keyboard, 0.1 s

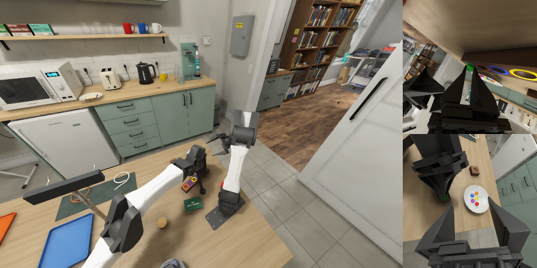R 52 534 537, -82 57 -4, -41 -54 73, 75. L 19 625 470, 32 64 70, -94 29 17, 15. Camera 658, 0 62 78, 100 0 0

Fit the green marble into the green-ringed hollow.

L> z15
